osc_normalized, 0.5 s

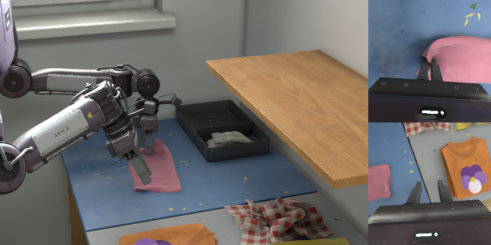R 420 -123 130, 43 -18 -88, -11 -98 15, 36. L 463 229 14, 0 -5 -100, 1 -100 5, 6. Base. Camera 299 -1371 845, 15 90 -42, 99 -16 1

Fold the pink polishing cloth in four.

[0.001, -0.001, -0.001, 0.000, 0.000, 0.000, 0.34, 0.000, -0.123, 0.239, 0.000, 0.000, 0.000, 0.99, 0.000, 0.000, 0.000]
